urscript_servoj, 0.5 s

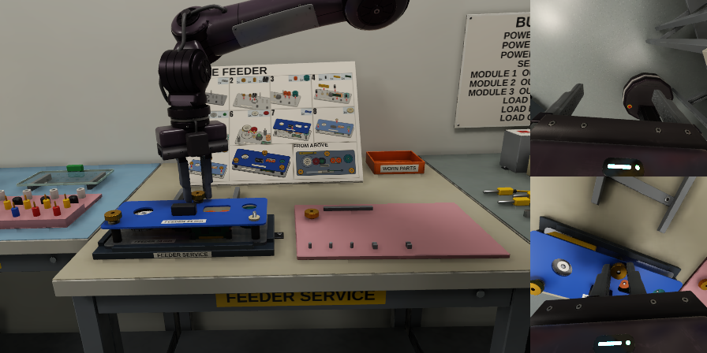R joints 43 19 -52 61 -79 -46 136, 511 -132 67, 0 0 -100, -41 -91 0, 25. L joints 73 58 -94 84 -71 -7 115, 486 356 158, 0 0 -100, 0 -100 0, 110. Torso joints 946. Base. Camera -14 278 307, 63 -71 -31, -76 -65 -4
servoj([0.7472, 0.3387, -0.9067, 1.0648, -1.3707, -0.7983, 2.3679]) # right
rq_move(198) # right
servoj([1.2817, 1.0191, -1.6335, 1.4745, -1.2453, -0.1198, 2.0112]) # left
rq_move(0) # left
set_torso([0.946])
set_base([0.000, 0.000, 0.0000])

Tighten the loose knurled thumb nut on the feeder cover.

servoj([0.7466, 0.3393, -0.9071, 1.0629, -1.3686, -0.7976, 2.3710]) # right
rq_move(173) # right
servoj([1.2821, 1.0185, -1.6334, 1.4747, -1.2462, -0.1201, 2.0122]) # left
